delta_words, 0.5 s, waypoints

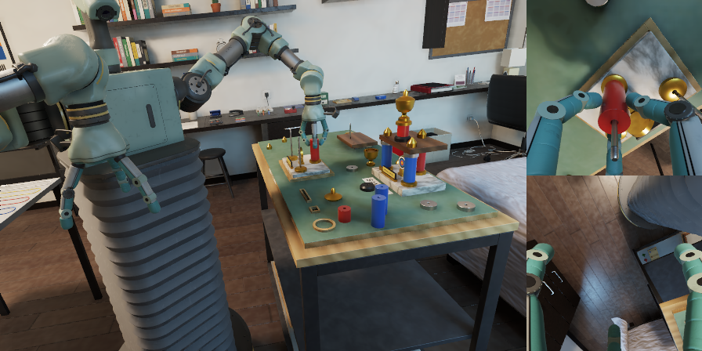R -293 230 510, 0 100 0, 74 0 67, 142, tips 0 -82 147, 71 41 147, -71 41 147. L 164 345 1156, 0 100 0, -12 0 -99, 34, tips 0 24 147, 21 -12 146, -23 -13 146. Base. Camera 463, -4 37 93, 99 10 0

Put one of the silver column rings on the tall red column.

R left 1 L left 1 up 96 tipaway 0 open 32t500517500i514492500m488493500 B500500500
